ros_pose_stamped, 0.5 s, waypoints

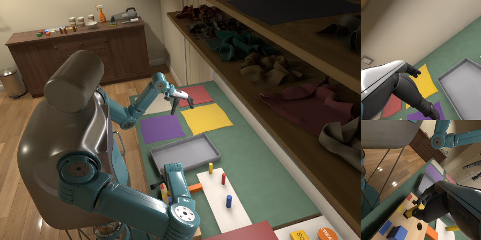R 307 -6 108, 1 0 -100, -7 100 0, 14, tips 16 32 125, 21 63 125, 4 60 126. L 460 360 243, 0 -1 -100, -97 -26 0, 96, tips 15 12 123, 21 -106 124, 4 -106 125. Base. Camera 265 -756 1033, 13 79 -60, 98 -20 -6
right_pose: {position: {x: 0.3075, y: -0.0063, z: 0.1077}, orientation: {x: -0.037, y: 0.999, z: 0.001, w: 0.003}}
right_gripper: {position: 0.0143}
right_thumb: {thumb_x: 0.0164, thumb_y: 0.0325, thumb_z: 0.1246}
right_index: {index_x: 0.0208, index_y: 0.0631, index_z: 0.1250}
right_middle: {middle_x: 0.0041, middle_y: 0.0604, middle_z: 0.1255}
left_pose: {position: {x: 0.4597, y: 0.3599, z: 0.2428}, orientation: {x: 0.794, y: -0.608, z: 0.002, w: 0.002}}
left_gripper: {position: 0.0960}
left_thumb: {thumb_x: 0.0152, thumb_y: 0.0120, thumb_z: 0.1231}
left_index: {index_x: 0.0212, index_y: -0.1057, index_z: 0.1242}
left_middle: {middle_x: 0.0041, middle_y: -0.1062, middle_z: 0.1253}
base: {forward: 0.0000, left: 0.0000, turn_left: 0.000}

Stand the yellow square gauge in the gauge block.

right_pose: {position: {x: 0.3059, y: -0.0070, z: 0.1048}, orientation: {x: -0.082, y: 0.997, z: 0.009, w: 0.011}}
right_gripper: {position: 0.0000}
right_thumb: {thumb_x: 0.0154, thumb_y: 0.0404, thumb_z: 0.1226}
right_index: {index_x: 0.0208, index_y: 0.0581, index_z: 0.1240}
right_middle: {middle_x: 0.0045, middle_y: 0.0573, middle_z: 0.1245}
left_pose: {position: {x: 0.4595, y: 0.3596, z: 0.2430}, orientation: {x: 0.794, y: -0.608, z: 0.002, w: 0.002}}
